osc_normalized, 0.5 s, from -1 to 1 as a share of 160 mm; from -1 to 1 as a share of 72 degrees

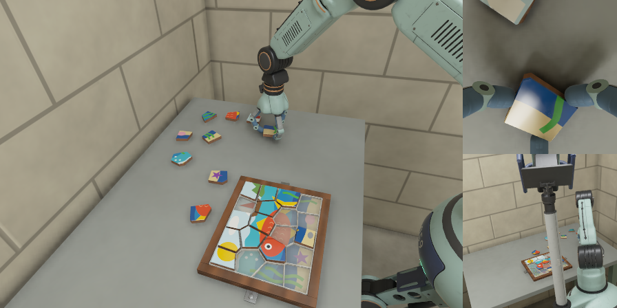R 479 -310 13, 1 0 -100, -99 -10 -1, 50, tips 0 -33 137, 29 16 138, -28 16 137. Base. Camera 315 467 580, 29 -71 -64, -94 -33 -5

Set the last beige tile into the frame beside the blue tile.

[-0.124, 0.213, 0.179, 0.000, -0.001, 0.139, 0.51, 0.000, 0.000, 0.000, 0.000, 0.000, 0.000, 0.000, 0.000, 0.000, 0.000, 0.000, 0.000]
